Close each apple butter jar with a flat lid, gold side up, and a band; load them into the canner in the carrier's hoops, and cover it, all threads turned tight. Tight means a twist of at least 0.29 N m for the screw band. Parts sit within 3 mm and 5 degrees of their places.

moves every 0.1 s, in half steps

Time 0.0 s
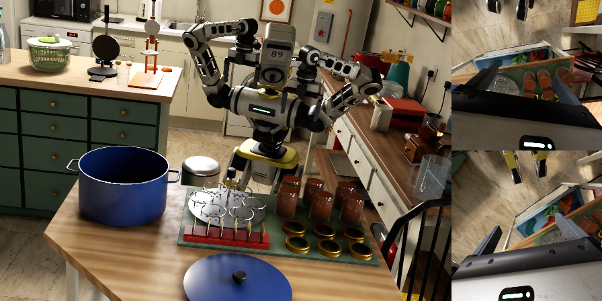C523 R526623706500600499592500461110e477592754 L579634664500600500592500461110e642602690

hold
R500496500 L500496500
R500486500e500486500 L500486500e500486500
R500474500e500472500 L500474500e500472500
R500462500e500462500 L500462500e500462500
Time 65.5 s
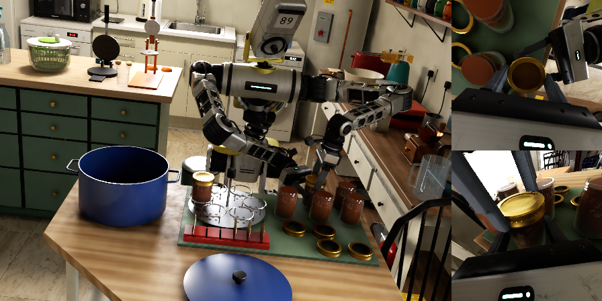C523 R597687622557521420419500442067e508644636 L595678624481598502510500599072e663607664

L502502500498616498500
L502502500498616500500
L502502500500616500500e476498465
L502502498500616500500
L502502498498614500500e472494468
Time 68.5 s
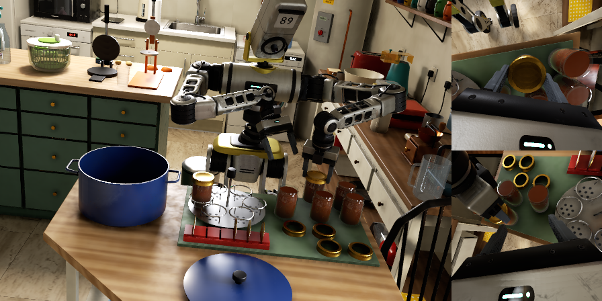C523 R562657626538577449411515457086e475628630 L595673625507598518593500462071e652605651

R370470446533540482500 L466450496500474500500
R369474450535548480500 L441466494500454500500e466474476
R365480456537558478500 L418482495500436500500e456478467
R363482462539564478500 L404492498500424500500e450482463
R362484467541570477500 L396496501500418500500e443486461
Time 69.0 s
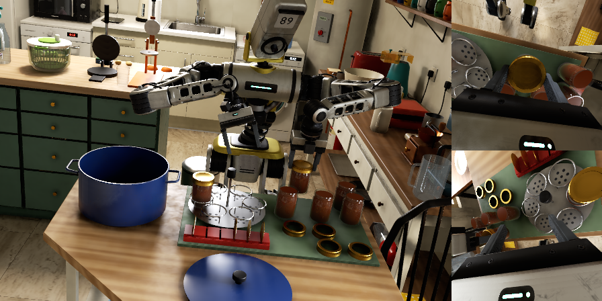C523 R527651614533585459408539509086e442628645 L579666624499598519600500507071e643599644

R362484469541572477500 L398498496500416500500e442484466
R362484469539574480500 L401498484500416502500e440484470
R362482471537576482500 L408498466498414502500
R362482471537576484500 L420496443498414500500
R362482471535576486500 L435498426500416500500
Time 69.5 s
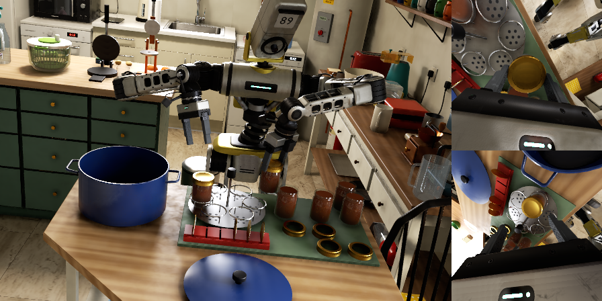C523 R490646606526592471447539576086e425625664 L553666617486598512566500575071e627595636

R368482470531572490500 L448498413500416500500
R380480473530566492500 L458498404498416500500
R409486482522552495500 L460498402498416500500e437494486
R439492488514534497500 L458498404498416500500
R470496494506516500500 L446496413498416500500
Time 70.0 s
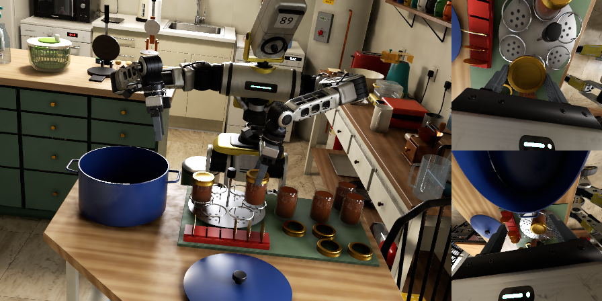C523 R463642600521596481497520598086e422622669 L541666593482598500496499600071e610595631

L435496426498416500500
L422498445498416500500
L416498463498418500500
L415498485498424500500
L422496503498430500500
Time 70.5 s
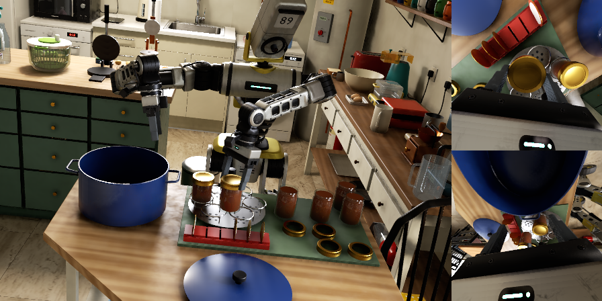C523 R461642600521596481499520598086e422622669 L520666581487598487429500571071e583598632

L441496514498446500500
L463496514498464500500
L484496507500482500500e486506505
L496496502500494502500
hold
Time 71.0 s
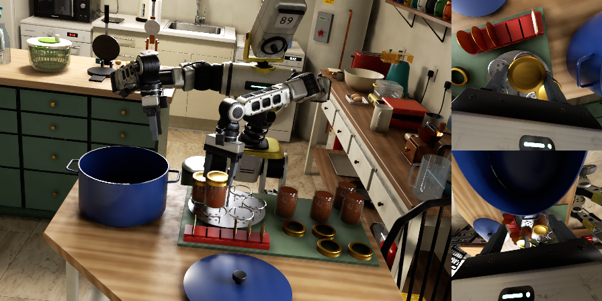C523 R462642600521596481499520598086e422622669 L511666583491598483412500547071e574600634

L500498500
hold
hold
hold
L500500502
L500504504
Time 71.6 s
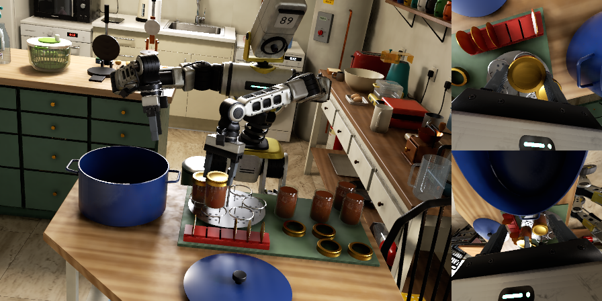C523 R462642600521596481499520598086e422622669 L511666583491598483412500547071e574600634

L502512504
L502520502
L500528502
L498532500500500498500
L500530502
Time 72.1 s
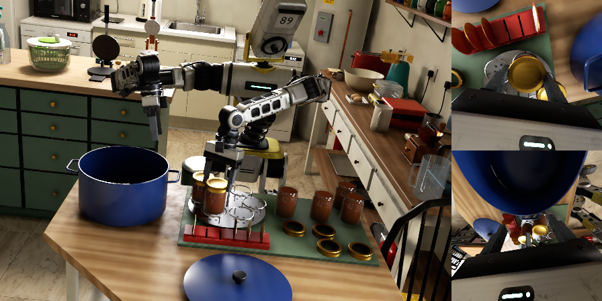C523 R462642600521596481499520598086e422622669 L511672584491598483412500547071e573603634

L500524500
L502514500e506514496
L500508500e510514497
hold
hold
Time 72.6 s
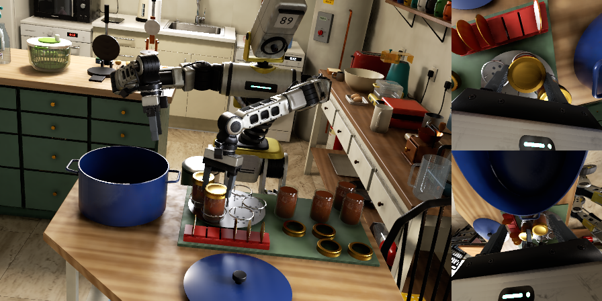C523 R462642600521596481499520598086e422622669 L511677584491598483412500547071e574606633

L500500502500500500512
hold
hold
hold
L500498500
L500484500
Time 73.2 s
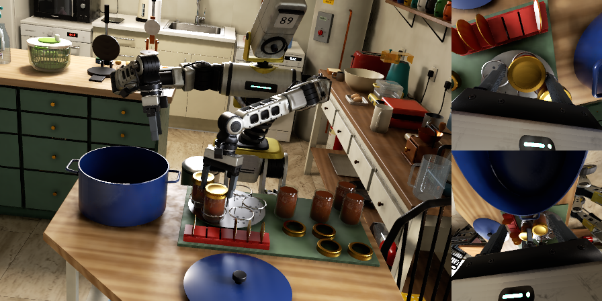C523 R462642600521596481499520598086e422622669 L511676584491598483412500547083e574606633

L502464500
L510442501500498500500
L524430504502496500500
L553442509504494500500
L581464513504490500500
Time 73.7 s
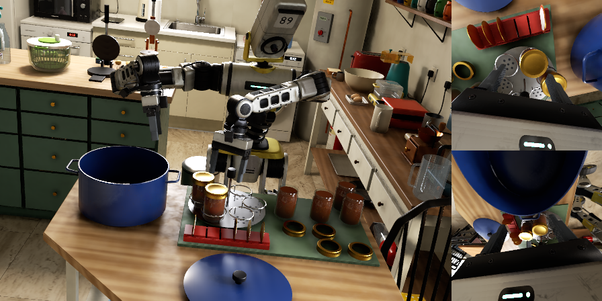C523 R462642600521596481499520598086e422622669 L519662585492598484410500544083e581597633

L605484517506488500500
L620496521506486500500
L624504522508484499500
L624506522508484498500
L624504520508486498500e600482524
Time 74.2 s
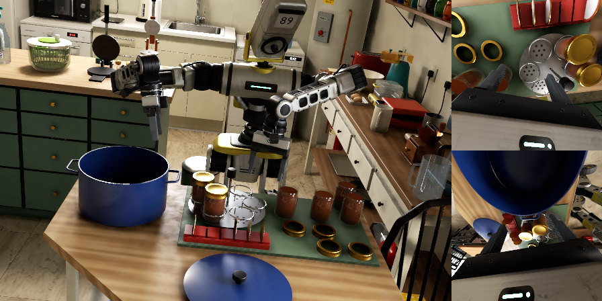C523 R462642600521596481499520598086e422622669 L550661591494599488405498532083e609588634

L626504520508486498500e598484532
L626504522508484498500
L624504522508484498500
L624504522506484498500
L624504522506484498500
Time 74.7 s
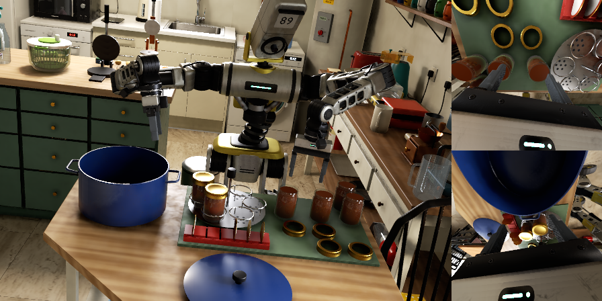C523 R462642600521596481499520598086e422622669 L583662596497600493402498518083e635587644

L624504520506486498500
L624504520508486498500e579530553
L622502520508486498500e578544555
L620506521506484498500e568542556
L603514518504486496500e551532549
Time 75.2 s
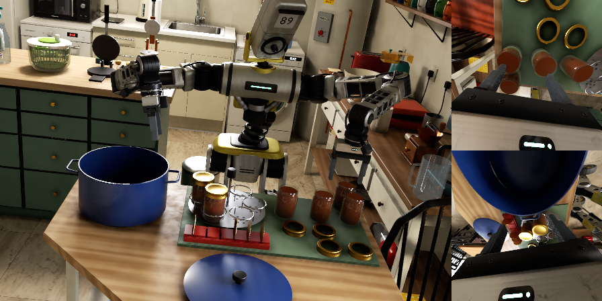C523 R462642600521596481499520598086e422622669 L615663601498600498400499504083e656595659

L581520515504490496500e536532536
L551524509504494498500e521530519
L524522504e510522507
L508514501
hold
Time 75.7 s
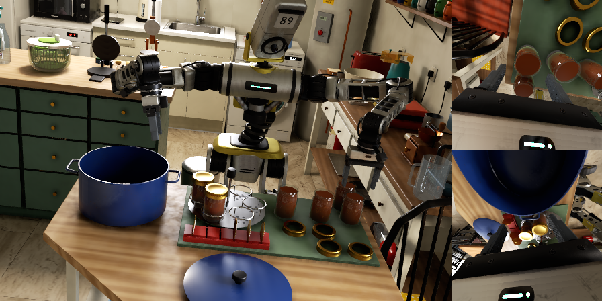C523 R462642600521596481499520598086e422622669 L625668603500600500400500501083e662601664

hold
hold
L498508498500500500497
L498520496
L498538496
L498548496
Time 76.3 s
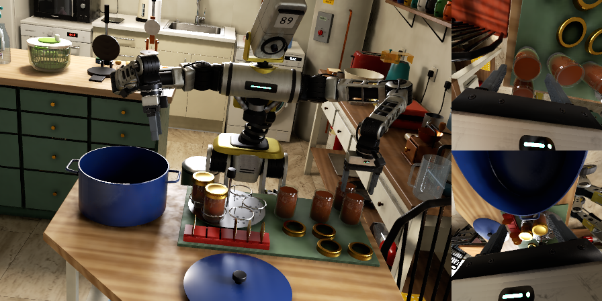C523 R462642600521596481499520598086e422622669 L624674603500600500400500500080e661603663

L498554498
L500550498
L500538500
L500526500
hold
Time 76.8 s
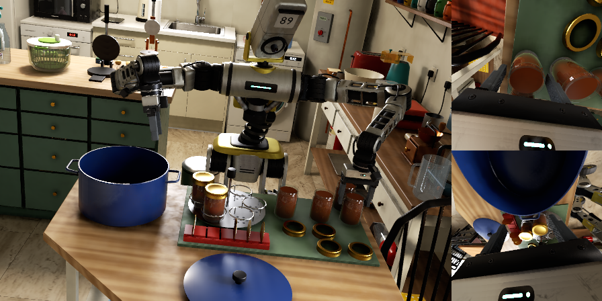C523 R462642600521596481499520598086e422622669 L624684603500600500400500501080e661606660

L500504500
hold
hold
L500500500500500500479
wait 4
L500498500
L500494500
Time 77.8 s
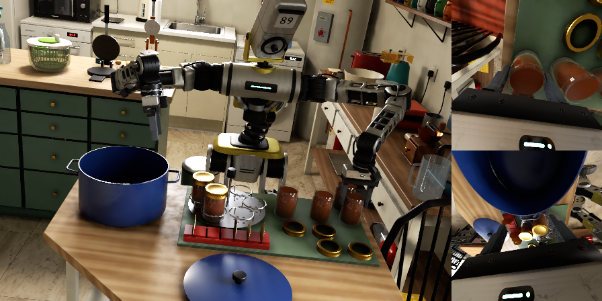C523 R462642600521596481499520598086e422622669 L624684602500600500400500500067e661607660

L500484500
L500466500
L500448500
L498434498
L498428500e499472508
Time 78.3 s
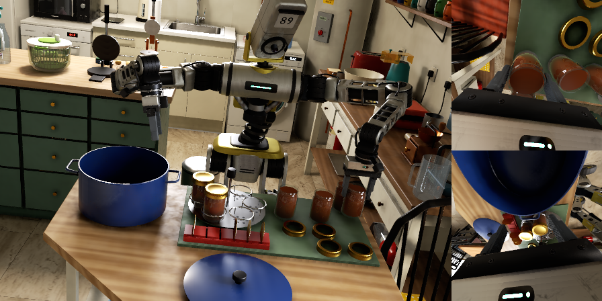C523 R462642600521596481499520598086e422622669 L624675602500600500400500500067e661604662

L498426500
L498428500
L488436505
L475448516
L456466527
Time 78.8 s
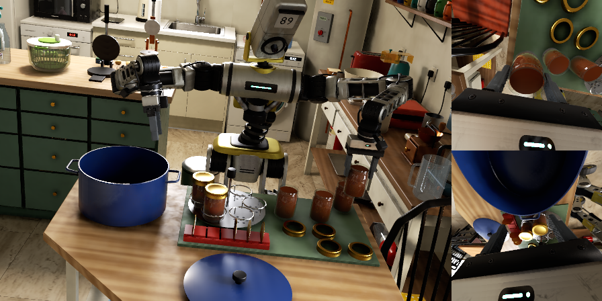C523 R462642600521596481499520598086e422622669 L621658604500600500400500500067e661598664

L438482536
L427494543
L423496543e483480485
L421498545e479476481
L421498547e475478478
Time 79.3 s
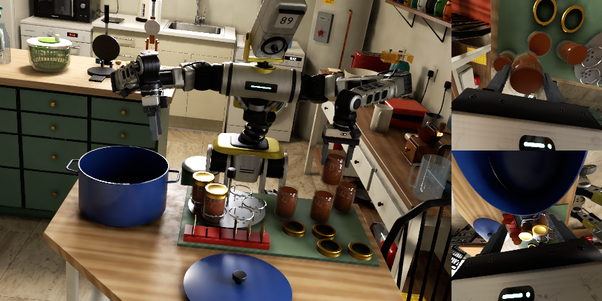C523 R462642600521596481499520598086e422622669 L603656615500600500400500500067e657594661

L425502545e472480476
L432508540500500500500
L446524531
L465548520
L483566511
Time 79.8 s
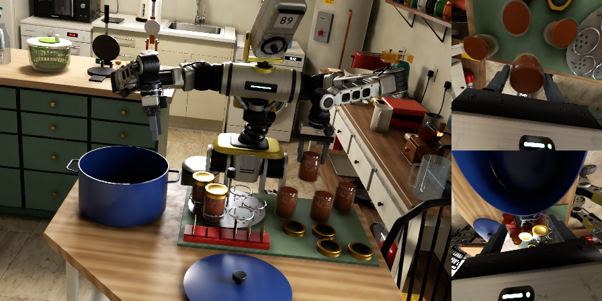C523 R462642600521596481499520598086e422622669 L587661624500600500400500500067e651591654

R500500500 L492572504
L498564502
L500546500
L500526500
hold
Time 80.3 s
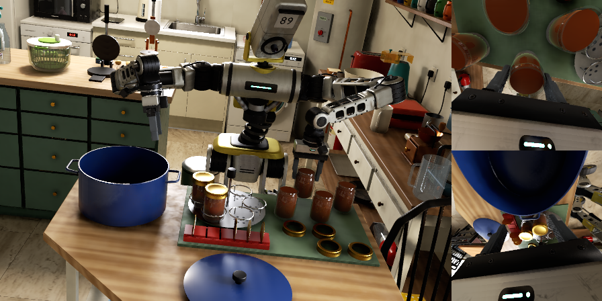C523 R462642600521596481499520598086e422622669 L586676625500600500400500500067e649598650

L500500500
hold
hold
L500502500
L500510500
L500518500e496502494
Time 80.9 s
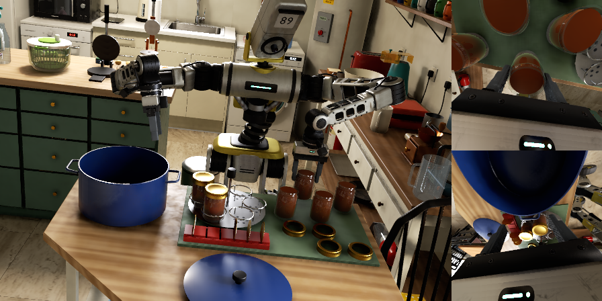C523 R462642600521596481499520598086e422622669 L586678624500600500400500500067e649598649

L500524500e496504494
L500522500e496508494
L500520502e496508494
L500512500
L500506500
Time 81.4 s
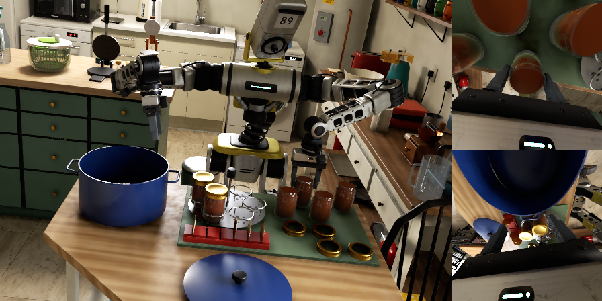C523 R462642600521596481499520598086e422622669 L586684625500600500400500500067e648600648

hold
hold
R516504493500502500496 L500502500500500500516
R533508482 L500498500
R560514468502500502500 L500486500
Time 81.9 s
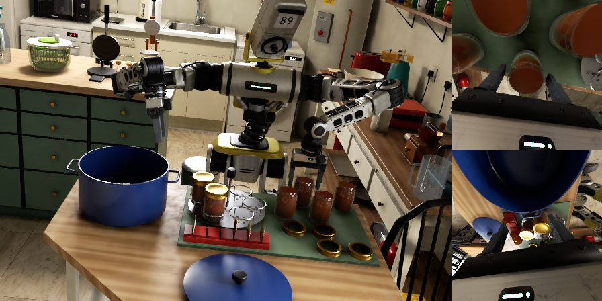C523 R466643598520596481500519598082e424622666 L586684624500600500400500500083e648600648

R582518459502500504500 L500468500
R599520452 L499446492
R605522447500500502500e563500426 L497434480
R605522445500500502500 L489442455
R605522447500502504500 L482464429
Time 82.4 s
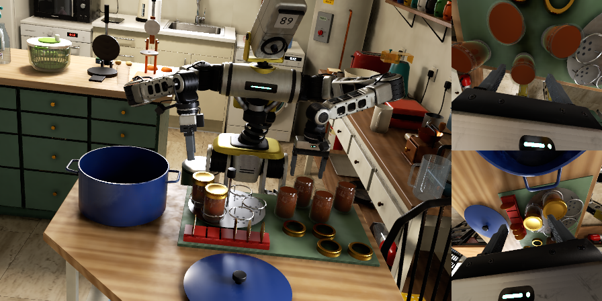C523 R493649584518597483499518598082e439624647 L585670618500600500400500500083e648595649

R605524445 L476486405
R607524445500500502500 L473502391e439506452
R605524447500500502500 L473508385e431512450
R603526447500500502500 L473512385
R587534448500502502500 L476524401
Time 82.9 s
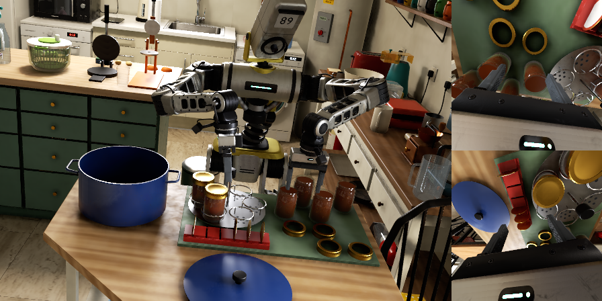C523 R520656570516598484499516599082e464623632 L577671589500600501400500501083e631598637

R569542452 L481538419
R542558459 L489554449
R520572463 L494564472
R504576466 L499558490
R498572470 L500542496
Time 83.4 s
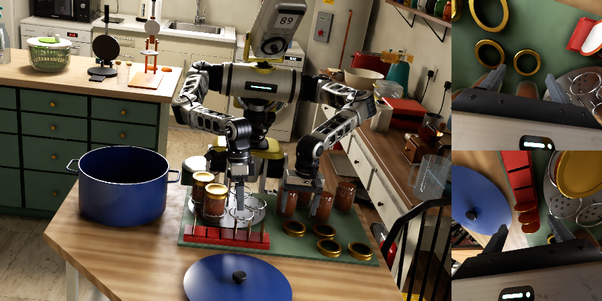C523 R528672560515598484500516599082e481627629 L575684579500600500400500501083e621608631

R497554478 L500522500
R499536486
R499518492
hold
hold
hold
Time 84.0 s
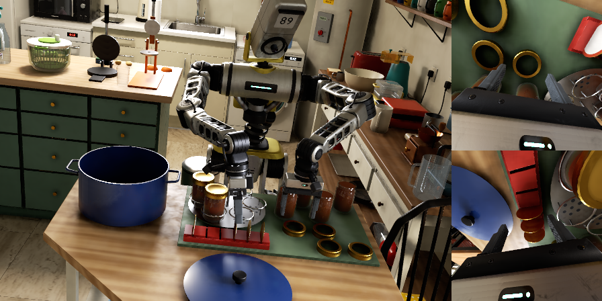C523 R528679557515598484500516599082e485630629 L575686580500600500400500501083e621609631

R500508500 L500508500
R498518500 L500516500
R498532500 L500530500
R498540500 L498538498
R500546500 L498542500
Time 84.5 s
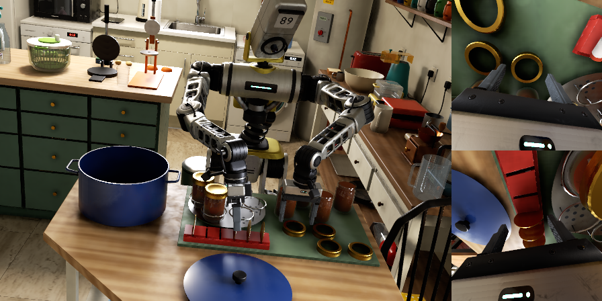C523 R528686557515598484500516599082e485633630 L575693579500600500400500500083e620612630

R498542500 L500540500
R500532500 L500530500
R500520500 L500520500
R500510500
hold
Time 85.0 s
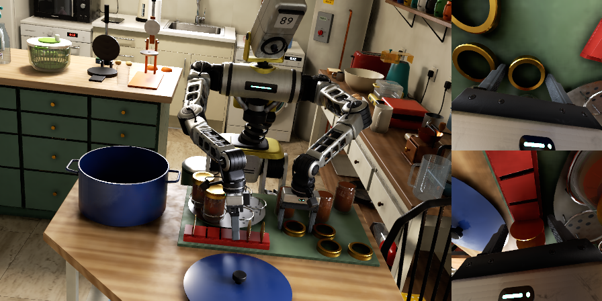C523 R528693557515598484500516599082e487636630 L575699580500600500400500501083e619616630

R500500500
hold
R500498500500500502481 L500500500500500500481
hold
R500500500
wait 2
R500498500 L500496500500500500491
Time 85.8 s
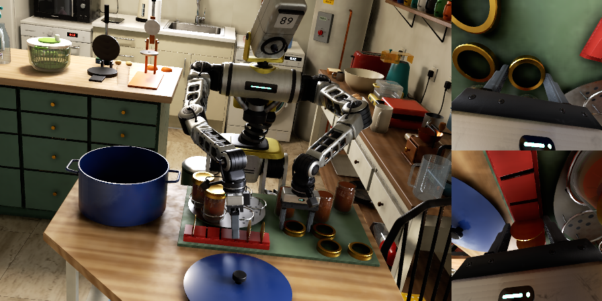C523 R528693557514598484500516599064e487636630 L575699580500600500400500501072e619616630

R500492500 L500490500
R502474500 L500472500
R502454502e488476495 L500450500
R502432504e482466495 L502424500
R500420506 L500410500
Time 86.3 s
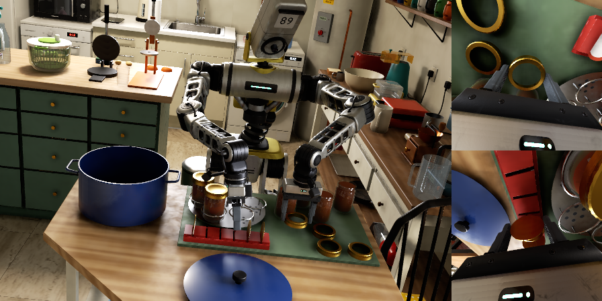C523 R528684558514598484500517599064e485632629 L575689579500600500400500501072e621611631

R500428506 L500422500
R500450504 L500448500
R500476502 L500474500
hold
hold
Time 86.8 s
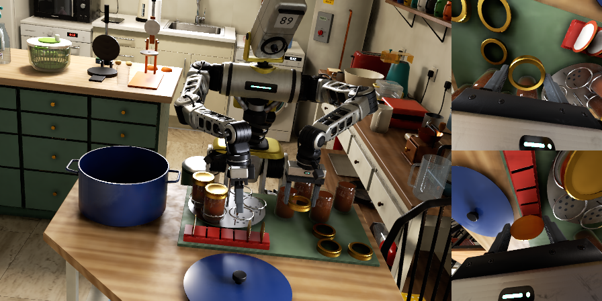C523 R528672559514598484500516599064e483627629 L575676580500600500400500501072e622605632

R500500500 L500500500
R502500502500498498500 L500498500500498500500
R513498511494488498500 L502486500500496500500
R525498520484474499500 L506474502500488500500e504480506
R544496537472458498500 L514468507500470500500e511472509
R559492552462444496500 L521468515500452500500
